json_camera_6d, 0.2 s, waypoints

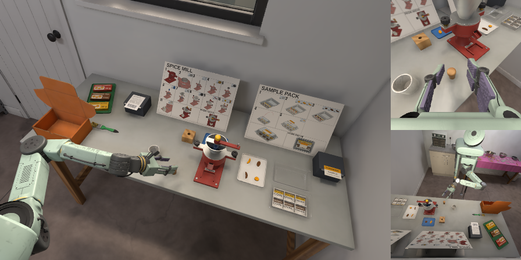R -115 150 1050, 64 11 76, 53 66 -54, 50. Base. Camera 1004, 7 -67 -74
{"arm": {"position": [-0.115, 0.150, 1.050], "rotation": [0.561, -0.743, -0.364, 0.525, 0.660, -0.537], "gripper": 0.050}, "base": [0.000, 0.000, 0.000]}

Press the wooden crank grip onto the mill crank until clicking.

{"arm": {"position": [-0.119, 0.141, 1.059], "rotation": [0.545, -0.749, -0.377, 0.533, 0.657, -0.533], "gripper": 0.050}, "base": [0.000, 0.000, 0.000]}
